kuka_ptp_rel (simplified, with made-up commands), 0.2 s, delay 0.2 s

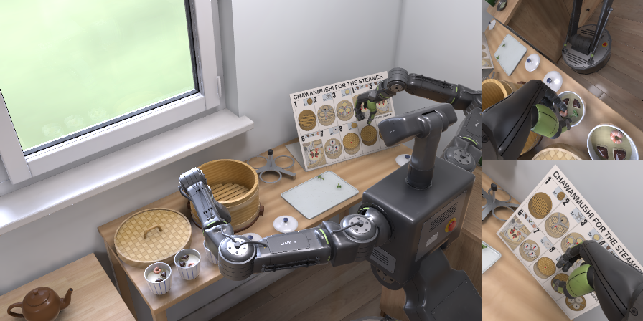R joints 111 74 -90 115 80 -79 43, 462 -327 192, -1 1 -100, 100 -1 -1, 21, tips 16 29 125, 23 65 125, 6 65 125, -10 40 66, -22 39 59. L joints 98 67 -90 85 110 -98 -92, 437 406 98, 13 30 -94, 37 87 33, 7, tips 15 -30 124, 16 -61 126, 7 -44 73, -10 -40 64, -21 -39 58. Torso joints 309. Base. Camera -560 1037 1263, 64 -49 -60, -64 -77 -5

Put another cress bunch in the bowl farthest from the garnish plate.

R: PTP_REL {A1 0.69, A2 -0.03, A3 -0.34, A4 -0.06, A5 0.30, A6 -0.18, A7 -0.07}
R: GRIP(21.8)
L: PTP_REL {A1 0.99, A2 -2.64, A3 -2.83, A4 -5.72, A5 6.77, A6 -1.23, A7 -2.12}
L: GRIP(6.3)
SET_torso({t1 -2.1})
